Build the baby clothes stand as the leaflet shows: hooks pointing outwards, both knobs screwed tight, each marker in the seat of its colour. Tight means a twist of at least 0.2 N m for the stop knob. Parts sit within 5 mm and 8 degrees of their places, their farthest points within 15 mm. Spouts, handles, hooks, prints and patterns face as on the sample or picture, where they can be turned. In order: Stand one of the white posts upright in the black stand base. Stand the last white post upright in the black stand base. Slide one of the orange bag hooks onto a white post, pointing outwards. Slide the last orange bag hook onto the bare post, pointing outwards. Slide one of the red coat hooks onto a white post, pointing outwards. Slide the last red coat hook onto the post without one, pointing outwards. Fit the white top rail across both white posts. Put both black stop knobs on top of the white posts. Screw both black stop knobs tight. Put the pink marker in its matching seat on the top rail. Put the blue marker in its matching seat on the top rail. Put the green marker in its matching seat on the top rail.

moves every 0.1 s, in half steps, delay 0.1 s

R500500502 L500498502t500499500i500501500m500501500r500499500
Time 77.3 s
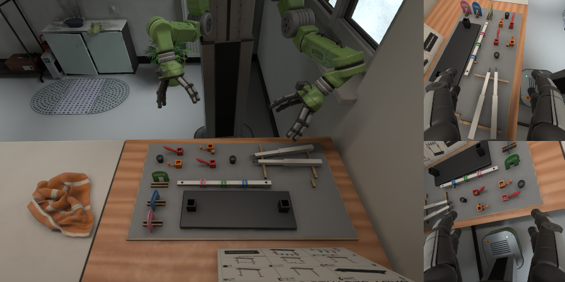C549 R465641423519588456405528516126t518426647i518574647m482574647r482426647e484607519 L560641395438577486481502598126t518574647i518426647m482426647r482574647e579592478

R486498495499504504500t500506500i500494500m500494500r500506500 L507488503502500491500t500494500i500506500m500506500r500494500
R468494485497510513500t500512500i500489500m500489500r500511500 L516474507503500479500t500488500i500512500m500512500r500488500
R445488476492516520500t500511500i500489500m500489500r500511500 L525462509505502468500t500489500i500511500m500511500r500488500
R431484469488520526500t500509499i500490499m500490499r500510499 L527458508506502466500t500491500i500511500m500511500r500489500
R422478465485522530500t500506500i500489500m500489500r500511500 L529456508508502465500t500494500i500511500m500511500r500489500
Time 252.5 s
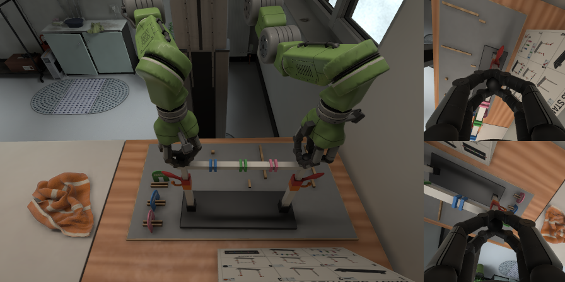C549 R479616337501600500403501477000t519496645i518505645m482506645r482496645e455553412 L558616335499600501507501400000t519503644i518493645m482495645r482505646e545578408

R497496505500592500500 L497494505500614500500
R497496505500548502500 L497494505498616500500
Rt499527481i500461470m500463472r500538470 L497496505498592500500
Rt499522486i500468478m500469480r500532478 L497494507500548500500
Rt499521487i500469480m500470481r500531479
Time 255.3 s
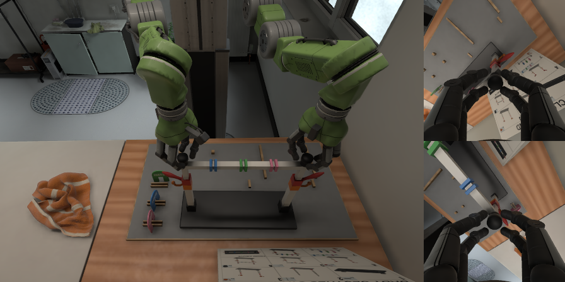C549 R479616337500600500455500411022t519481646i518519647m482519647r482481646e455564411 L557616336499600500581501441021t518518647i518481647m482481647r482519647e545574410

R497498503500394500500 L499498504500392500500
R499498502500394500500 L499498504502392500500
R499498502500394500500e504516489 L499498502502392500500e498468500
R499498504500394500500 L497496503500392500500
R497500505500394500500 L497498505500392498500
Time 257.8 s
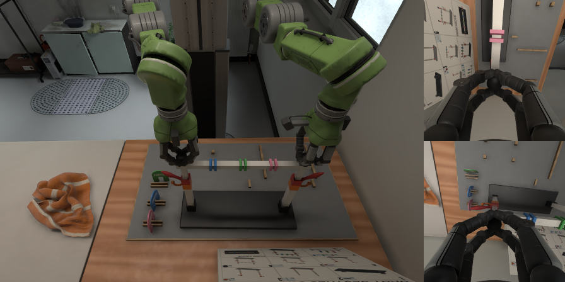C549 R479616337500600501600500492000t519495646i518504646m482504646r482494645e455567410 L558616336500600500519500598000t519504645i518494646m482496645r482506645e544566412

R497496505498614500500t499530479i500458465 L497494505500616500500
R497496505498614500500 L499494502500614500500
R497496505500614500500 L499496504500614500500
R497496505500616500500 L497496505500614500500
R497496505500616500500 L497494505500616500500
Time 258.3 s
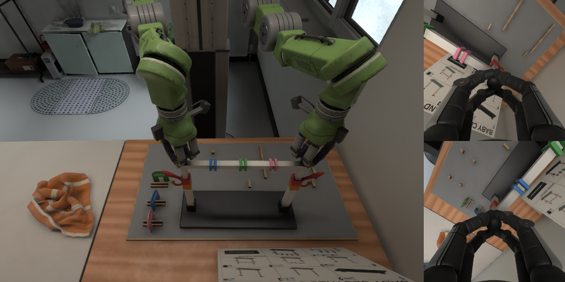C549 R479616337500600501546501411000t519495645i518504646m482504646r482494645e455562411 L558616336500600500593500536000t519504644i518494646m482496644r482506645e544571411

R497496505500614500500 L497494505500616500500
R499496504498614500500 L497496505500614500500
R497496505498614500500 L497496505500614500500
R497496505500614500500 L497494505500614500500
R497496505500614500500 L497494505498614500500
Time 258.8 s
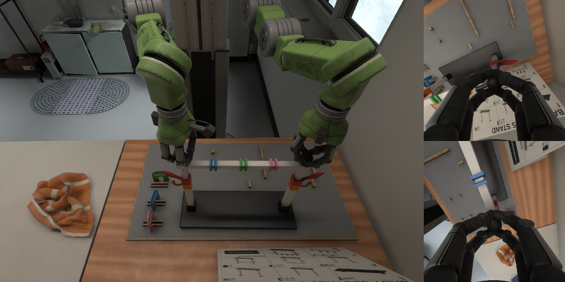C549 R479616337501600500449501414000t519495645i518504646m482504646r482494645e455555412 L558616336499600501580501440000t519504644i518494646m482496644r482506645e545574410

R497496505500614500500 L497496505498614500500
R497496505500614500500 L497496505500614500500
R497496505500614500500 L497494505500614500500
R497496505500614502500 L497494505500616500500e501498494
R499496504500606502500 L497494505500616500500
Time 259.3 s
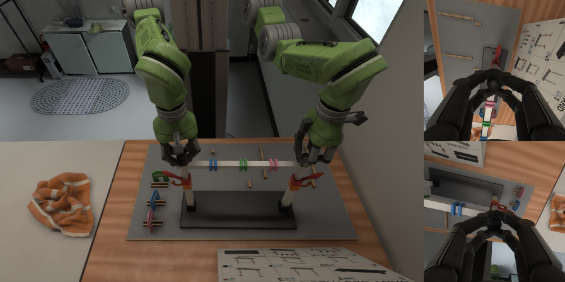C549 R479616337500600500400500497000t519495645i518504646m482504646r482494645e455553412 L558616336499600501491501400000t519504644i518494646m482496644r482506645e545577409

R497496505500570500500e503552493 L497496505498614500500e499494494
L497496505498606500500
R496498507 L497494507500570500500
R497496505500500500500 L497494505500530500500
hold
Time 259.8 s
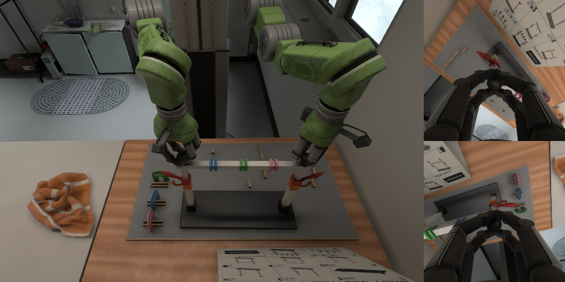C549 R479616337500600500404500527000t519495645i518504646m482504646r482495645e455560411 L558616336500600501428501431000t519504644i518494646m482496644r482506645e545577409

hold
Rt499529480i500459466m500459466r500541468 L497494505500500500500t499472481i500542466m500538469r500460468
Rt499520487i500469478m500469478r500531479 Lt499481488i500532478m500529480r500470479
R497496505500502500500t499502497i500493494m500493494r500508495 L497494505500494500500t499500498i500508494m500506496r500492495
Rt499488501i500512501m500512501r500489501 L497494505500478500500t499513502i500490500m500488502r500511501
R497496505500494500500t500487501i500514501m500514501r500488501 L497496505500442500500t499514502i500487501m500486502r500512502
R497496505500478500500t500488502i500515502m500514502r500486502 L497494505500410500500t499513502i500486502m500486502r500513502
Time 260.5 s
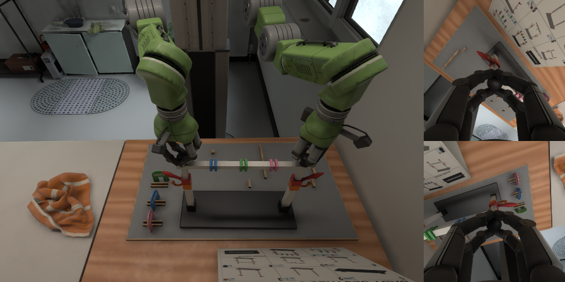C549 R479616337500600500404500528003t519489645i518508645m482509645r482491645e455560411 L558616336499600501435500424003t519510645i518491645m482491645r482510645e545576409

R497498505500444500500t500495501i500512501m500511501r500492501 L497496507500392500500t499508501i500492501m500492501r500511501
R497500505500410500500i500504500m500504500r500497500 L497498505500388500500t500505501i500498500m500498500r500509501
R497500503500392498500i500499500m500499500 L497502503502388500500t500500501r500501500
R499500502500390498500i500498500m500498500r500501500 L499500502502388500500t500498500r500498500
R497498503500390500500 L499498502500388498500
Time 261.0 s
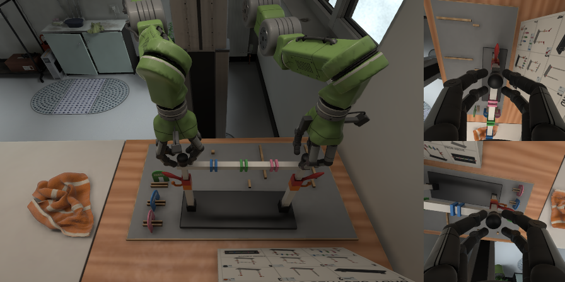C549 R479616337501600500407501464023t519481647i518520646m482520647r482481646e455563411 L558616336499600501524501403023t518520647i518481646m482481647r482521647e545571410

R497498505500388500500 L497496505500388498500
R499498504500388500500 L497496505500388500500r500499500
R499498504500390500500 L497498505500388500500
R499496504500390500500 L499498504500388500500
R497498503500388498500 L497498503500388500500
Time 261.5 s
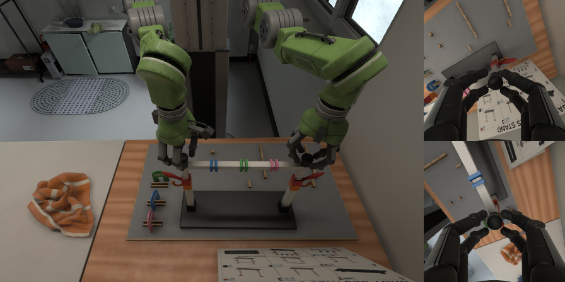C549 R479616337500600500478500402022t518481647i518519646m482519647r482481646e456566410 L558616336499600500595501467022t518519647i518481646m482481647r482519647e544567412

R497500503500388498500 L497498503500388500500
R497500503500390500500 L497498503502388500500
R497498505500390500500 L499498504500388500500
R499498504500390500500 L499496504500388500500
R499498504500388500500 L499498504500388500500
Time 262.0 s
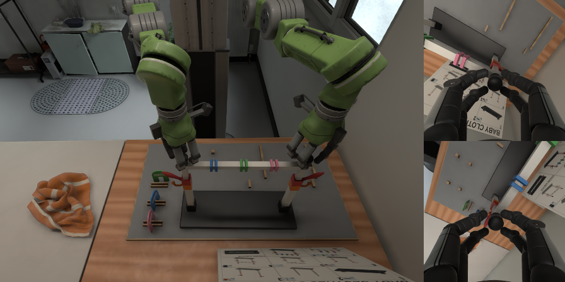C549 R478616337500600501569500428022t518481647i518519646m482519647r482481646e456569410 L558616336500600500579501561022t518519647i518481646m482481647r482519647e544561413

R499496504500388500500 L497496503500388500500
R497498505500390500500 L497496503500388498500
R497498503500390500500 L499496502500388498500
R497498503500388500500 L497498505500388500500
R497496503500388498500t500503500i500498500m500497500r500502500 L499498504500388500500t500497500i500502500m500503500r500497500
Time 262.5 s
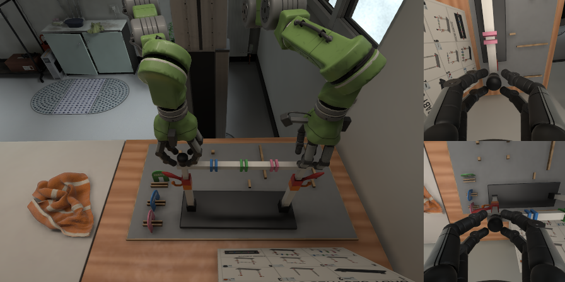C549 R478616337500600500599500517022t518481647i518519646m482519647r482481646e456572409 L558616336500600500492500600022t518519647i518481646m482481647r482519647e544556413

R497498505500390500500t500505500i500496500m500495500r500504500 L499498504500388500500t500495500i500504500m500505500r500495500
R497498505500396500500t500505500i500496500m500495500r500505500 L499498502500392500500t500495500i500504500m500505500r500495500
R499498504500420500500t500505500i500496500m500495500r500505500 L497498503500418500500t500495500i500504500m500505500r500495500
R499498504500448500500t500505500i500496500m500495500r500505500 L497498503500448500500t500495500i500504500m500505500r500495500
R499498504500474500500t500505500i500496500m500495500r500505500 L497498505500474500500t500495500i500504500m500505500r500495500
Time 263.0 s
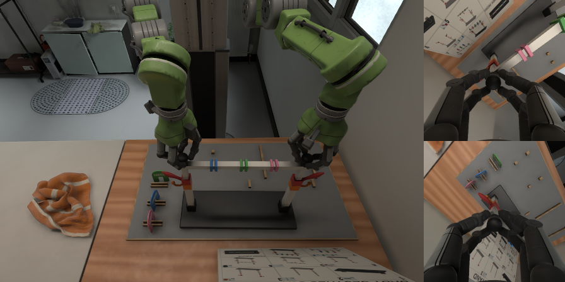C549 R479616337500600500553500585011t519487647i518514646m482513647r482487646e456573408 L557616336500600501420500559011t518512647i518486646m482487647r482513647e544556413

R497498505500496500500t500505500i500495500m500494500r500505500 L499496504500496500500t500495500i500505500m500505500r500495500
R497498505500542500500t500505500i500495500m500494500r500505500 L499498504500542500500t500494500i500505500m500501500r500495500
R497500505500584500500t500505500i500495500m500494499r500505500 L497498503500586500500t500500499i500505500r500495500
R497500505500608500500t500501500i500495500m500497499r500505500 L497498503500608500500t500488494i500517492m500519491r500483491
R497500505500614500500t500503499i500498499m500496498r500503499 L497498505498614500500t500475485i500534478m500536477r500466477
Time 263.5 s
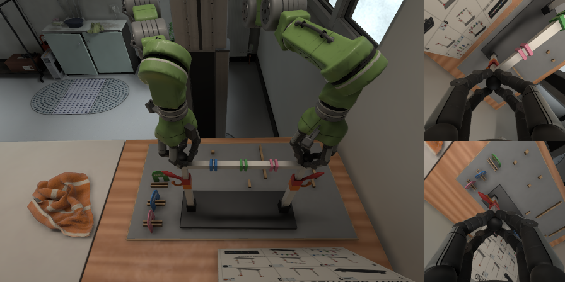C549 R479616337500600501576500565000t519493648i518509647m482509648r482491648e456572409 L557616336500600501442499581002t518508647i518490647m482490647r482507647e544558412

R497500505500616500500t500515492i500481490m500478489r500520489 L499498504498614500500t500467477i500543465m500545464r500457464
R497500505500614500500t500527484i500466477m500462475r500536476 L499496502500616500500t499470479i500542467m500542466r500459466
R497498503500614500500t500533476i500457466m500454463r500543464 L497496503500616500500m500541467r500459467
R497498503500614500500m500456464r500542465 L497496503500614500500t499472480
R497496505498614500500t499531478i500459467r500541466 L497496505498614500500
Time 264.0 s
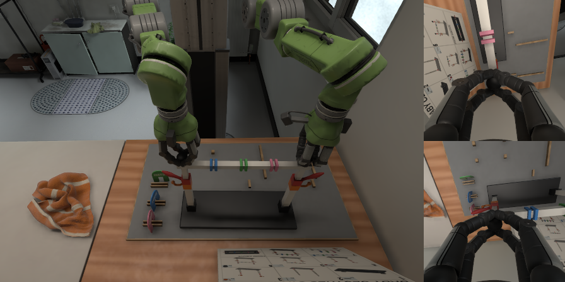C549 R479616337500600501596500470000t519496646i518506645m482505646r482495646e456567410 L558616336500600500538500592000t519502645i518493645m482495645r482505645e544564412

R497496505498614500500 L497496505500614500500
R497496505500614500500 L497496505500616500500
R497496505500614500500 L497496505500616500500
R497496505500614500500 L497496503500614500500
R497496505500614500500 L497496503500614500500
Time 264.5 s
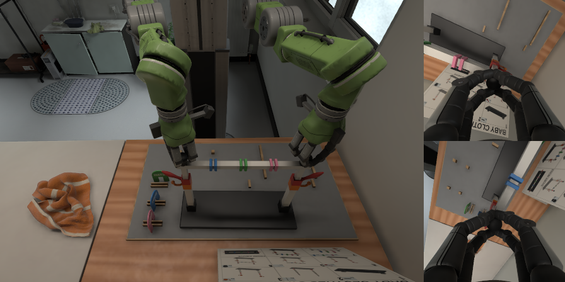C549 R479616337500600501526501404000t519497645i518506645m482505646r482495645e455562411 L558616336500600500599500517000t519502645i518493645m482495645r482505645e544568411

R497496505498616500500 L497496505498614500500
R497496505498614500500 L497496505498614500500
R497496505500614500500 L499496504500614500500
R497496505500614500500 L497496505500616500500
R497496505500614500500 L497496505500616500500
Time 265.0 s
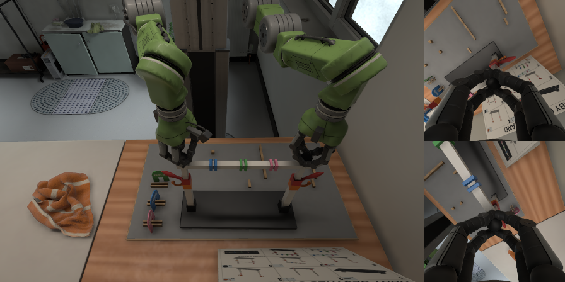C549 R479616337501600500432501427000t519497645i518506645m482505646r482495645e455555412 L558616336499600500567501426000t519502645i518493645m482495645r482505645e545572410

R497496505500614500500e501484496 L497496505500614500500e502534483
R497496505500614500500 L497496505500614500500
R497496505500608500500 L497496505498614500500
R497496505500570500500 L497496505498614500500
R497496505500528500500 L497496505500608500500
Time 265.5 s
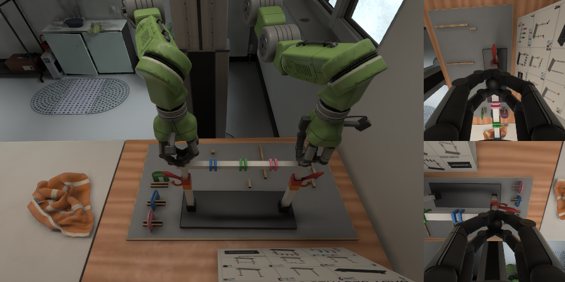C549 R479616337500600500400501507000t519497645i518506645m482505646r482495645e455553412 L558616336499600501482501402000t519502645i518493645m482495645r482505645e545577409

L497496505500570500500
hold
L497496505500504500500
R497496505500500500500
hold
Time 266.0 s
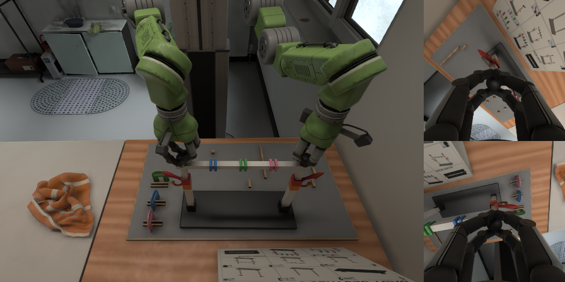C549 R479616337500600500402500519000t519497645i518506645m482505646r482495645e455553412 L558616336500600501436501423000t519502645i518493645m482495645r482505645e545578408

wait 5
R497496505500502500500t499526482i500463472m500462470r500537471e501504494 L497498505500502500500t499476483i500537473m500537472r500463472
R497496505500504500500t499508493i500483489m500482488r500517488e501508494 L497498505500504500500t499494494i500518489m500516489r500483489
R497496505500502500500t499486500i500510500m500510499r500489500e501512494 L497496507500502500500t499515501i500491500m500489500r500511500
R499496504500490500500t499478501i500520501m500521500r500479501 L497496507500490500500t499523502i500481501m500479501r500521501
R499496504500454500500t499480502i500522503m500521502r500479502 L499496504500452500500t499522503i500478502m500479502r500521502
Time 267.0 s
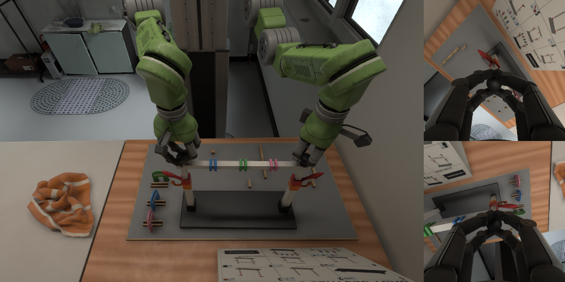C549 R479616337500600500402500520002t519490644i518508644m482508644r482491645e455556412 L557617336500600501436501424002t519510644i518491644m482492644r482508644e545579408

R497498505500414500500t500488501i500520502m500519501r500484501 L497498505500412500500t500516502r500518502
R497500505500392500500i500507501m500507501r500494501 L497498505500390500500t500505501i500494501r500507501
R497500505500388500500t500499500i500501500m500501500r500499500 L497496505500384500500t500499500i500500501r500501500
R497500503500388500500t500501500i500498500 L499496504500384500500i500501500
R497500503500388500500t500501500i500498500e501520494 L499496504500384500500
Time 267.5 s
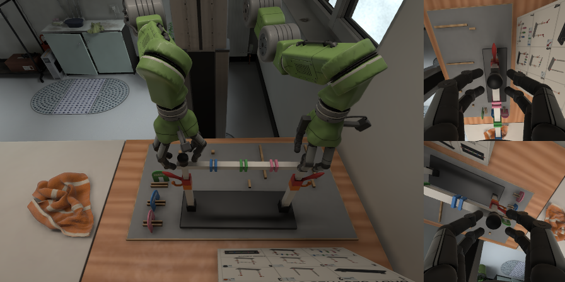C549 R479616337500600500417500444039t518473646i518528647m482527647r482473647e455560411 L558616336499600501512501401039t518528647i518473647m482473646r482527647e545576409

R497498505502388500500r500501500 L497498505500384500500
R499498504500388500500e500504492 L497498503501384498500e498488499
R499498504500388498500 L497500505502386500500
R497498503500388498500 L497496503500386500500
R497498503500388500500 L499496504500384500500
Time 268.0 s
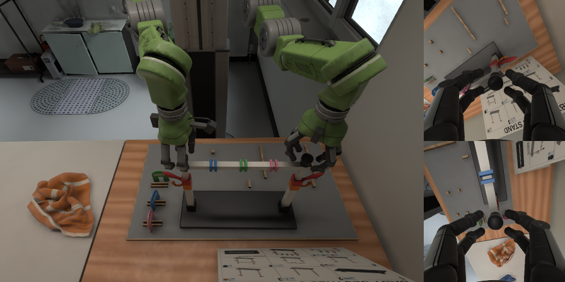C549 R479616337501600500502500400036t518474646i518526647m482527646r482474647e455563411 L558616336499600500591501458037t518527647i518474646m482473646r482527647e545572410

R497498503500388500500 L497496503500384500500
R499498504500388500500 L499498504500384500500
R499498504500388500500 L497498503500384500500
R499498504500388500500e503502493 L499498502502384500500e499482496
R497498503500388500500 L497498505502386500500
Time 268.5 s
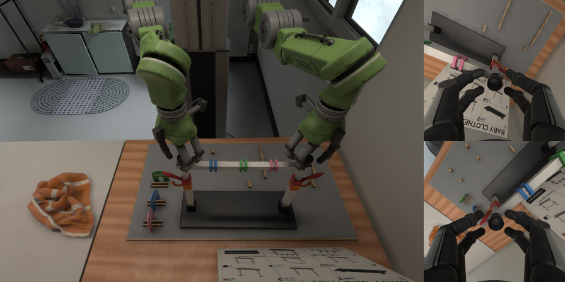C549 R479616337500600500585500447036t518474646i518526647m482527646r482474647e455566410 L557616336499600500583501556037t518527647i518473646m482473646r482527647e544567411

R497500503500388500500 L497498505500386500500
R497500505500388500500 L497498503500384498500
R499498504500388500500e501506498 L499496502500384498500e499480496
R497498505500388500500e501500498 L499496504500392500500e501492496
R497496503500388500500 L508498506500430500500
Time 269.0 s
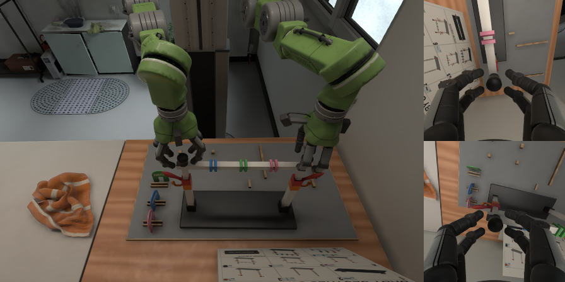C549 R479616337500600500591500541036t518474646i518526647m482527646r482474647e456568410 L557616336500600500496500600037t518527647i518473646m482473646r482527647e544563412

R497498505500388500500 L514500509500470500500
R499498504500388498500 L518498508
R499498504500388498500 L518498508
R499498502500388500500
R499498504500394500500 L503496505
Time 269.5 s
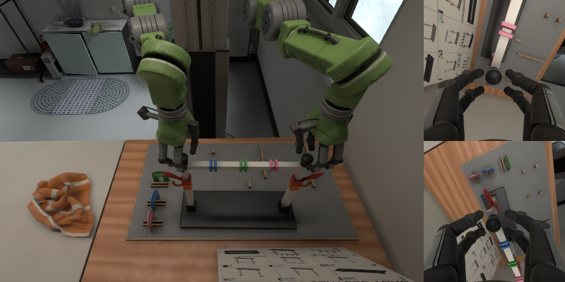C549 R479616337500600500515500599036t518474646i518526647m482527646r482474647e456571409 L562616337500600500474500597037t518527647i518473646m482473646r482527647e546563413

R506498507500432500500
R512498507500472500500
R518498508
R519498510
R512498507
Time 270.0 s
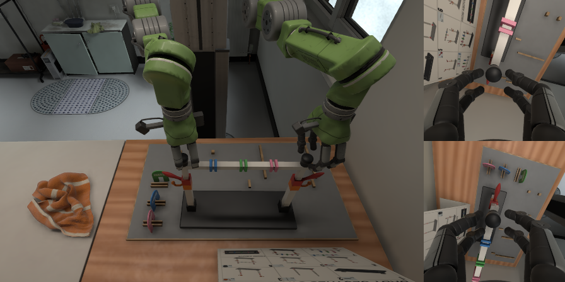C549 R482616338500600500475499597036t518474646i518526647m482527646r482474647e458571410 L562616337500600500474500597037t518527647i518473646m482473646r482527647e546563413

Re504526493
Re500526492
Re503526493 L497498503
Re503526493
Re503526493
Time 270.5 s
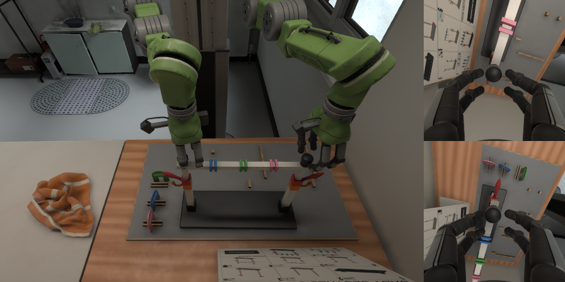C549 R483616338500600500475499597036t518474646i518526647m482527646r482474647e458571410 L562616337500600500475500597037t518527647i518473646m482473646r482527647e546563413

Re503526493
Re503526493
Re503526493
R497498505
Re501526494
Re501524494 L498500500
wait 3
R499498502498500499500i500498500m500499500r500502500 Lt500499500i500501500r500499500
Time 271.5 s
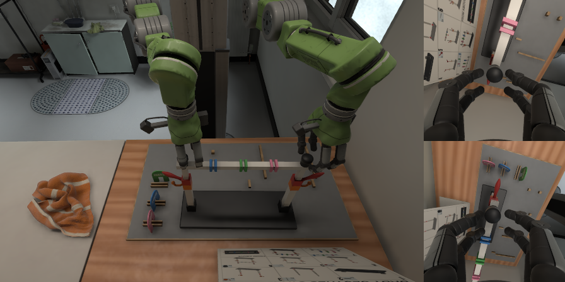C549 R483616338500600500475499597036t518474646i518526647m482527646r482474647e458571410 L562617337500600500475500597037t518527647i518473646m482473646r482527647e546563412

R500498502t500507498i500489497m500489497r500511497 L499496502500502500500t500492498i500510498m500510498r500490498
Rt500502500i500498500m500498500r500502500 Lt500497500i500502500m500501500r500498500
R499498502t500506501i500496501m500495501r500504501 Lt500494500i500505500m500505500r500495500
Rt500508501i500498501r500502501 Li500503501m500502501r500497501
Rt500504500i500496500m500496500r500504500 Lt500495501
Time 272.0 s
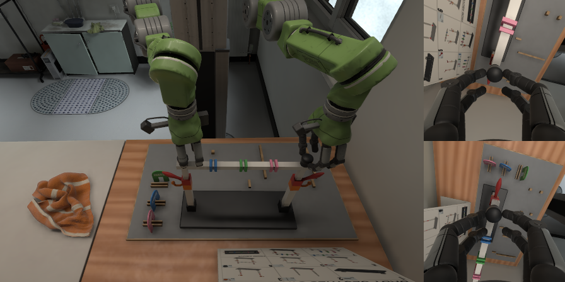C549 R483616338500600499475501597025t518480647i518521647m482521647r482480647e458571410 L562616337500600500475500597025t518520647i518479646m482479646r482521646e546563412

Rt500499500i500499500m500495500r500505500 Lt500501500i500499500m500504500r500496500
Rt500510496i500485495m500487495r500513496 Lm500504500r500495500
Rt500524489i500468485m500471485r500529485 Lm500504500
Rt500535481i500455472m500460473r500539473 Lt500493498i500509498m500506498r500493498
Rt500534481i500455471m500470479r500530478 Lt500479492i500527489m500524489r500476488
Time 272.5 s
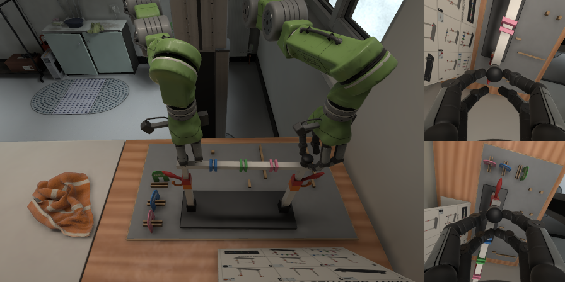C549 R483616338500600500475501597021t518483646i518520646m482505641r482495641e458571410 L562616337500600500475500597025t518520647i518479646m482484646r482514646e546563412

Rt500532482i500455472m500472482r500528481 Lt500469484i500541476m500537477r500463476
Rt500530483i500456473m500474483r500527482 Lt500467481i500545471m500535476r500466475
R499498504500502500500t500531483i500455472m500472482r500528481 L497498503500502500500t500467481i500546471r500469478
R499498502500514500500t500533482i500454470m500471480r500529480 L498498500500514500500
R498498500500526500500t500533481r500530479 L498496499500526500500
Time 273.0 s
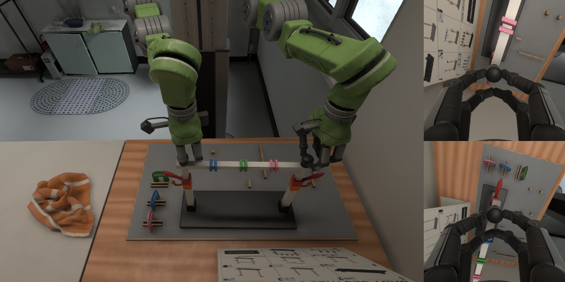C549 R483616338500600500479500598020t518483646i518520646m482505641r482495641e458571410 L562617336500600500479500598020t518517646i518480646m482495641r482504641e546563412

R498498499500534500500i500453469 L500496498500532500500
R498498499500532500500 L498498499498532500500
R498498500500522500500 L498498500498522500500
hold
hold
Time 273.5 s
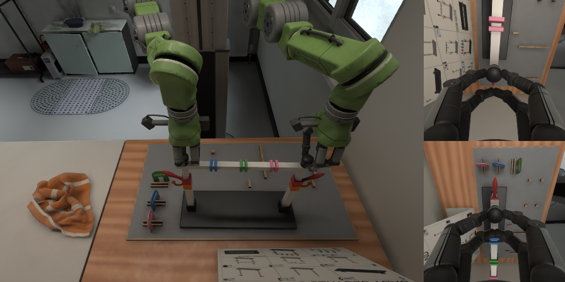C549 R484616337500600500500500600020t518484646i518520646m482505641r482495641e458569409 L562617335500600500500500600020t518517646i518480646m482495641r482504641e546564411

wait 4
R497500503
hold
hold
hold
R499500502498516499500 L498496500500516500500
R498500500498532499500 L498496499500532500500
R498500499500542500500 L497496497500542500500
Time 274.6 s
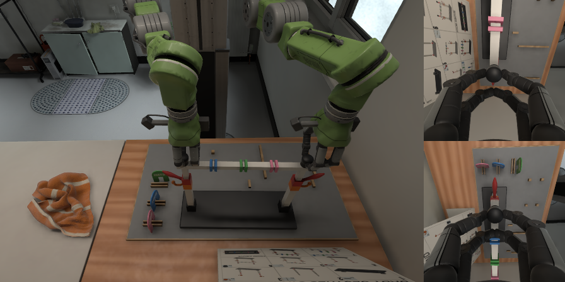C549 R484616336500600499506501600020t518483646i518520646m482505641r482495641e458569409 L562617335500600500507500600020t518517646i518481646m482495641r482504641e547564411

R497500497500542500500 L495498497500542500500
R495500497500542500500 L495498497500542500500
R495498497500540500500 L495496497500540500500
R496500501500526500500 L496496499500526500500
hold
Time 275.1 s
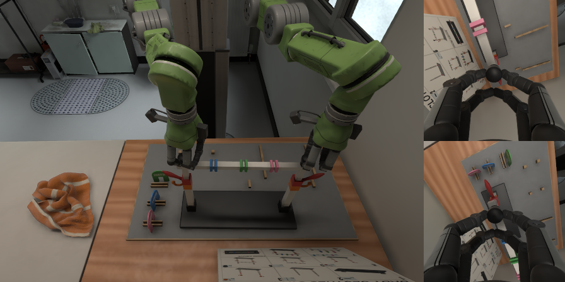C549 R483616335499600500541500591020t518484646i518520646m482505641r482495641e458566408 L562617334500600501541500591020t518517646i518481646m482495641r482504641e547564409

R497498505500502498500
hold
hold
R497500503498516500500 L497498503498516500500
R496500499498532500500 L496498499498532500500
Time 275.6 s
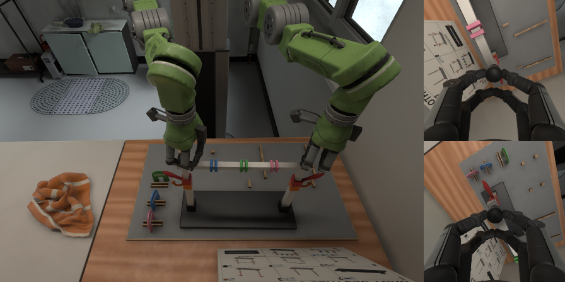C549 R483616335500600500543500590020t518484646i518520646m482505641r482495641e458566408 L562617333500600500543500590020t518517646i518481646m482495641r482504641e546565409

R494500499500542500500 L494498499500542500500
R493500497500542500500 L493498497500542500500
R493500497500542500500 L493496497500542500500
R494500499500540500500 L493496497500538500500
R494498501500526500500 L494498501500526500500
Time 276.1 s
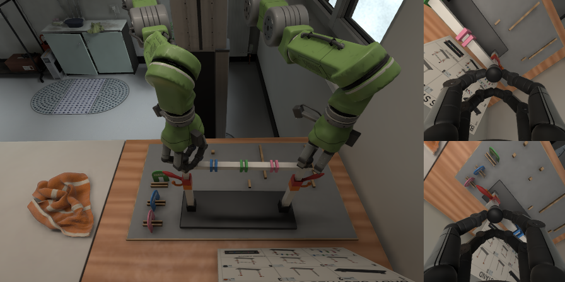C549 R482616333499600500572500569020t518483646i518520646m482505641r482495641e458563407 L561617332499600500572500569020t518517646i518481646m482495641r482504641e546565408

hold
hold
Lt500468482i500546470
R499500504498502499500 L497496503500502500500
R497500503498516499500 L494496501500516500500
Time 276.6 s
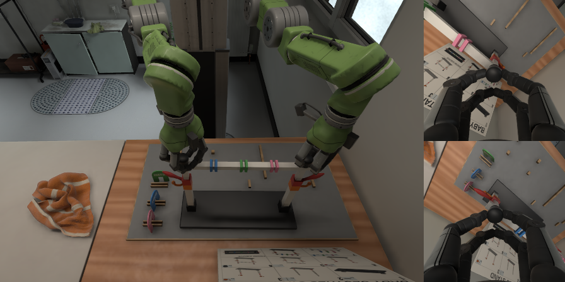C549 R482616333499600500578501563020t518483646i518520646m482505641r482495641e458563407 L561617332499600500578500563020t518517646i518481646m482495641r482504641e546565407

R494500501500532500500 L492496500498532500500
R492500502500542500500 L492498500498540500500e498510492
R492500502500542500500 L492498500500542500500
R492500502500542500500 L490498500500542500500
R492500500500540500500 L490498500500538500500
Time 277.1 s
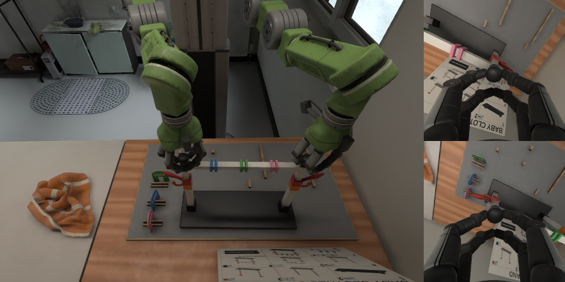C549 R481616333499600500594501535020t518483646i518520646m482505641r482495641e457561406 L559617331499600500594500534020t518517646i518481646m482495641r482504641e546567407

R494500501500526500500 L492498502500524500500
L495498503500510500500
hold
hold
R495500505498516500500 L495498503500516500500
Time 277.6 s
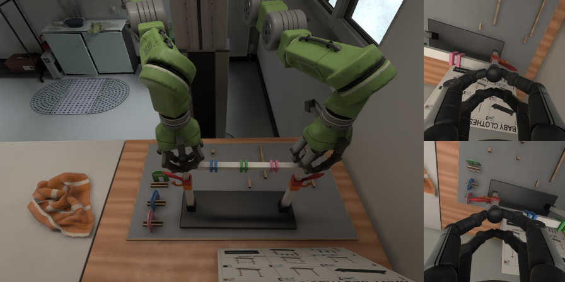C549 R480616332499600500597501524020t518483646i518520646m482505641r482495641e457560406 L559617331499600500597500523020t518517646i518481646m482495641r482504641e545567406

R493500504498534500500 L492498502500532500500
R491500504500542500500 L490496502498540500500
R493500504500540500500 L491496504498542500500
R495500503500526500500 L491498504500542500500
L491498504500538500500
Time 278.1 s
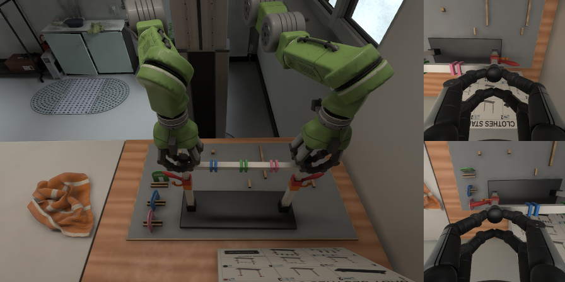C549 R479616332499600500600501495020t518483646i518520646m482505641r482495641e456559406 L557617331499600500600501490020t518517646i518481646m482495641r482504641e545569406

L493498504500524500500
L495498503500510500500
hold
hold
R495500505500516500500e498506499 L495498505500514500500e499494496
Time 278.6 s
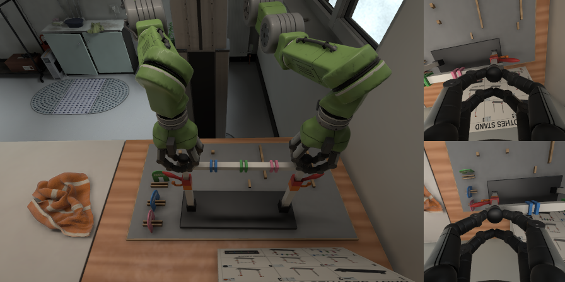C549 R479616332499600501600501494020t518483646i518520646m482505641r482495641e456559406 L557617331500600500598501479020t518517646i518481646m482495641r482504641e544569406

R493500506500532500500 L491498506500532500500
R491500506500542500500 L491498506500540500500
R491500506498542500500 L491498506500540500500
R491500506498542500500 L491498506500542500500
R491500506500540500500 L492498508500538500500
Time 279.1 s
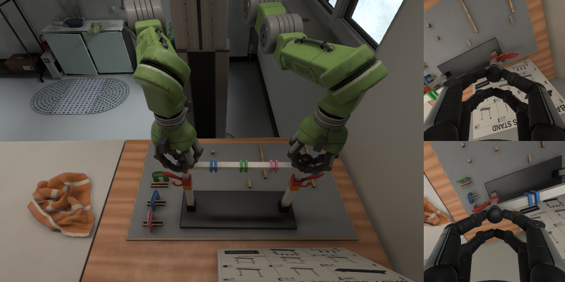C549 R477616333499600500593501463020t518483646i518520646m482505641r482495641e455559407 L556617332500600500586501449020t518517646i518481646m482495641r482504641e544570406

R493500506500526500500 L493498506500524500500
L495498505500510500500
L497498503
hold
R499500504500504500500 L497498503500502500500
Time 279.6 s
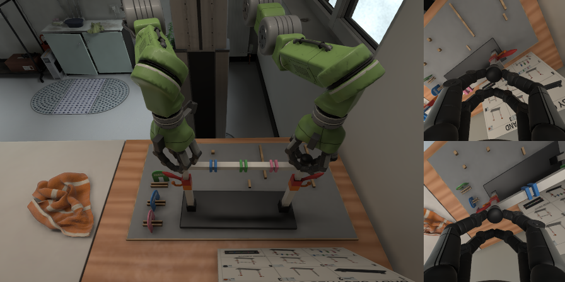C549 R477616333499600501588501452020t518483646i518520646m482505641r482495641e455558407 L555617332500600500579501439020t518517646i518481646m482495641r482504641e543571407

R497500505500516500500 L495498505500516500500
R493500506500532500500 L494498508500532500500
R492500508500540500500 L492498508500540500500
R492500508500542500500 L494496508500542500500
R494500508500542500500 L494498508500542500500
